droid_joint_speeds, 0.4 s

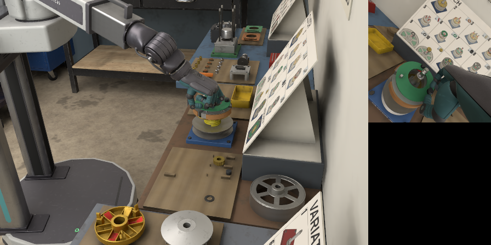R joints 40 77 120 29 -46 -48, 620 -372 110, 5 0 -100, 99 -12 5, 5, tips 18 30 104, 18 66 105, 7 33 70, -7 28 65, -17 31 57. Torso joints 702. Base. Camera 573 -1400 660, -2 87 -50, 100 0 -4

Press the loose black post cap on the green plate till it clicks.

[0.00, 0.03, -0.004, -0.02, -0.03, 0.03, 0.93, 0.000, 0.000, 0.000, 0.000, 0.000, 0.000, 0.000, 0.001, 0.008, -0.001, 0.000, 0.008, -0.002, 0.001, 0.002, 0.000, 0.000, 0.000, 0.000]
